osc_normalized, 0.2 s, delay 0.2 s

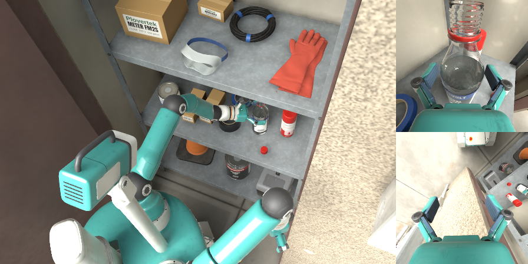R 414 -197 1196, 0 0 -100, 0 100 0, 96. L 683 414 776, 94 -25 -23, -26 -97 0, 96. Camera 231 -459 2299, 8 51 -86, 93 -34 -12

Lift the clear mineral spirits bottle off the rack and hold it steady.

[0.000, 0.000, 0.000, 0.000, 0.000, 0.000, -1.00, 0.000, 0.000, 0.000, 0.000, 0.000, 0.000, -0.33]
